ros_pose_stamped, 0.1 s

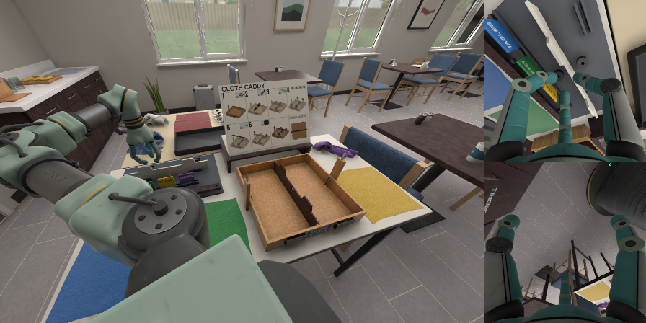R 334 -406 241, 0 0 -100, 0 100 0, 142, tips 0 -82 147, 71 41 147, -71 41 147. L 25 715 124, 0 0 -100, 27 96 0, 30, tips 0 23 147, 20 -11 147, -20 -12 146. Base. Head 58 40. Camera 66 73 547, 41 65 -64, 85 -53 0
right_pose: {position: {x: 0.3344, y: -0.4056, z: 0.2414}, orientation: {x: 0.000, y: -1.000, z: 0.000, w: 0.001}}
right_gripper: {position: 0.1421}
right_thumb: {thumb_x: 0.0000, thumb_y: -0.0818, thumb_z: 0.1467}
right_index: {index_x: 0.0707, index_y: 0.0408, index_z: 0.1467}
right_middle: {middle_x: -0.0707, middle_y: 0.0408, middle_z: 0.1467}
left_pose: {position: {x: 0.0248, y: 0.7146, z: 0.1235}, orientation: {x: 0.136, y: 0.991, z: -0.002, w: 0.001}}
left_gripper: {position: 0.0297}
left_thumb: {thumb_x: 0.0000, thumb_y: 0.0227, thumb_z: 0.1468}
left_index: {index_x: 0.0200, index_y: -0.0115, index_z: 0.1466}
left_middle: {middle_x: -0.0196, middle_y: -0.0115, middle_z: 0.1464}
base: {forward: 0.0000, left: 0.0000, turn_left: 0.000}
head: {pan: 1.012, tilt: 0.699}

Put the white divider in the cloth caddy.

right_pose: {position: {x: 0.3345, y: -0.4057, z: 0.2415}, orientation: {x: 0.000, y: -1.000, z: -0.001, w: 0.001}}
left_pose: {position: {x: 0.0256, y: 0.7152, z: 0.1224}, orientation: {x: 0.136, y: 0.991, z: -0.001, w: 0.000}}
left_gripper: {position: 0.0298}
left_thumb: {thumb_x: 0.0000, thumb_y: 0.0220, thumb_z: 0.1468}
left_index: {index_x: 0.0195, index_y: -0.0114, index_z: 0.1466}
left_middle: {middle_x: -0.0195, middle_y: -0.0111, middle_z: 0.1463}
base: {forward: 0.0000, left: -0.0002, turn_left: 0.000}
